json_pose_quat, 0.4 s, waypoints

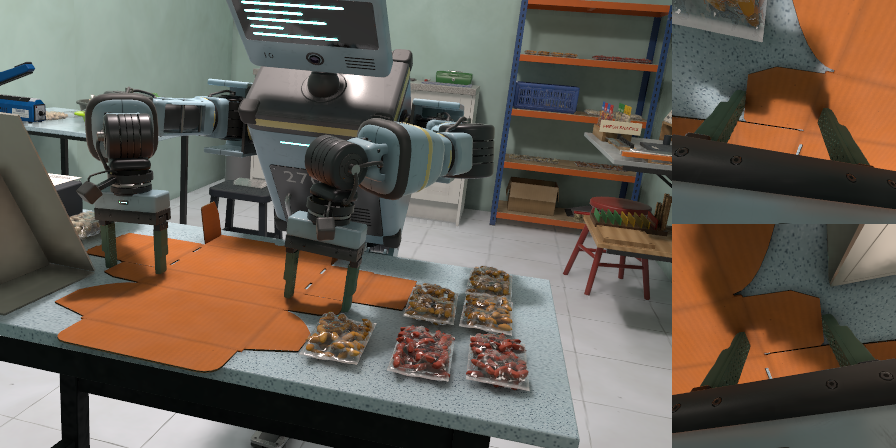R 692 -148 15, 0 6 -100, 0 -100 -6, 81. L 693 167 15, 0 -6 -100, 0 -100 6, 81. Base. Camera 1594 421 382, -93 -24 -26, -27 96 8
{"right": {"position": [0.692, -0.148, 0.015], "rotation": [0.031, -1.000, -0.002, 0.001], "gripper": 0.081}, "left": {"position": [0.693, 0.167, 0.015], "rotation": [0.028, 1.000, -0.002, 0.000], "gripper": 0.081}, "base": [0.000, 0.000, 0.000]}

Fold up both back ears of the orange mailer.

{"right": {"position": [0.693, -0.131, 0.050], "rotation": [0.037, -0.999, -0.003, 0.002], "gripper": 0.076}, "left": {"position": [0.693, 0.149, 0.049], "rotation": [0.034, 0.999, -0.004, -0.002], "gripper": 0.076}}
